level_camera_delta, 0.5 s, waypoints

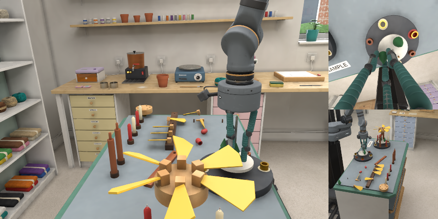R 176 338 574, 1 100 -1, -29 1 96, 28. Base. Camera 1256, -1 33 94, 100 4 0

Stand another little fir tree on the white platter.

R501510500500500500496 B500500500
